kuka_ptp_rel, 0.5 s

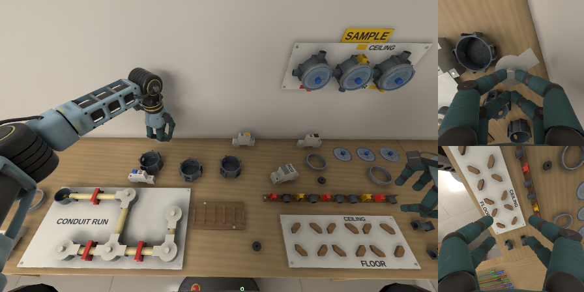R joints 88 111 -85 128 93 -93 38, 298 -442 1071, 0 0 -100, 94 -35 0, 49, tips 18 -33 131, 19 33 131, -19 33 131, -19 -33 131. L joints 74 31 -81 68 -103 85 11, 576 197 960, 1 1 -100, 91 -42 1, 7, tips 19 12 130, 19 -12 131, -19 -5 130, -19 5 130. Torso joints 784. Base. Head 0 52. Camera 129 -2 1477, 61 0 -79, 0 -100 0

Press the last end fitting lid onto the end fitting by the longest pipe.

R: PTP_REL {A1 -0.02, A2 -0.03, A3 -0.05, A4 -0.13, A5 -0.01, A6 0.05, A7 -0.10}
R: GRIP(49.4)
L: PTP_REL {A1 -2.54, A2 25.29, A3 0.33, A4 21.15, A5 3.05, A6 -2.08, A7 -37.50}
L: GRIP(0.0)
